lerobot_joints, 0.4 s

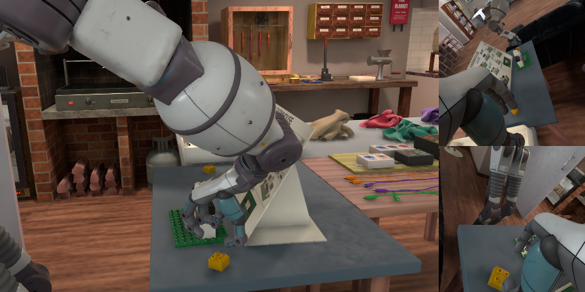R joints 99 78 -114 98 123 -70 -119, 453 -473 833, 1 3 -100, -53 85 2, 32, tips 23 22 136, 24 94 138, 9 54 93. L joints 80 68 -56 109 112 -78 -52, 582 297 1107, 0 1 -100, -1 100 1, 46, tips 22 -25 153, 33 -91 155, 9 -91 154. Torso joints 515. Base. Camera 166 -1130 1224, 40 88 -26, 91 -42 -2
{"right_j1.pos": 98.8, "right_j2.pos": 78.1, "right_j3.pos": -113.7, "right_j4.pos": 97.9, "right_j5.pos": 123.3, "right_j6.pos": -69.7, "right_j7.pos": -118.6, "right_grip.pos": 27, "right_thumb_x.pos": 23.2, "right_thumb_y.pos": 22.0, "right_thumb_z.pos": 136.4, "right_index_x.pos": 23.8, "right_index_y.pos": 94.0, "right_index_z.pos": 137.9, "right_middle_x.pos": 8.8, "right_middle_y.pos": 54.1, "right_middle_z.pos": 93.0, "left_j1.pos": 80.2, "left_j2.pos": 68.4, "left_j3.pos": -55.5, "left_j4.pos": 109.3, "left_j5.pos": 112.1, "left_j6.pos": -78.1, "left_j7.pos": -52.4, "left_grip.pos": 39, "left_thumb_x.pos": 21.5, "left_thumb_y.pos": -24.6, "left_thumb_z.pos": 152.9, "left_index_x.pos": 33.4, "left_index_y.pos": -91.2, "left_index_z.pos": 154.7, "left_middle_x.pos": 9.3, "left_middle_y.pos": -91.2, "left_middle_z.pos": 154.0, "t1.pos": 515.4, "forward.pos": 0.0, "left.pos": 0.0, "turn_left.pos": 0.0}

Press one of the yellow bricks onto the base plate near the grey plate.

{"right_j1.pos": 98.0, "right_j2.pos": 76.6, "right_j3.pos": -113.7, "right_j4.pos": 95.5, "right_j5.pos": 122.0, "right_j6.pos": -70.7, "right_j7.pos": -119.9, "right_grip.pos": 27, "right_thumb_x.pos": 23.4, "right_thumb_y.pos": 21.6, "right_thumb_z.pos": 136.2, "right_index_x.pos": 23.8, "right_index_y.pos": 94.6, "right_index_z.pos": 138.1, "right_middle_x.pos": 8.9, "right_middle_y.pos": 54.0, "right_middle_z.pos": 93.0, "left_j1.pos": 80.1, "left_j2.pos": 68.4, "left_j3.pos": -55.5, "left_j4.pos": 109.3, "left_j5.pos": 112.1, "left_j6.pos": -78.0, "left_j7.pos": -52.4, "left_grip.pos": 39, "left_thumb_x.pos": 21.7, "left_thumb_y.pos": -24.7, "left_thumb_z.pos": 153.0, "left_index_x.pos": 33.4, "left_index_y.pos": -91.1, "left_index_z.pos": 154.7, "left_middle_x.pos": 9.3, "left_middle_y.pos": -91.0, "left_middle_z.pos": 154.0, "t1.pos": 515.3, "forward.pos": -0.1, "left.pos": 0.0, "turn_left.pos": 0.0}
